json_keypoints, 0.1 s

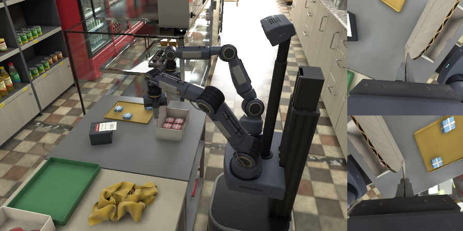R 538 -162 875, 3 6 -100, 94 -35 0, 1. L 528 124 876, 3 -6 -100, -91 -42 -1, 1. Base. Camera 89 1261 1661, 25 -80 -54, -96 -27 -3
{"right": {"points": [535.0, -169.3, 994.2, 528.3, -157.8, 874.5, 548.0, -165.3, 874.5]}, "left": {"points": [524.4, 130.8, 995.5, 518.8, 119.5, 875.7, 537.9, 128.4, 875.9]}, "base": [0.0, 0.0, 0.000]}

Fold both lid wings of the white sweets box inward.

{"right": {"points": [526.5, -164.7, 993.5, 521.9, -152.4, 873.8, 539.6, -162.7, 873.8]}, "left": {"points": [516.7, 125.3, 995.9, 513.1, 113.4, 876.1, 529.9, 125.0, 876.2]}}
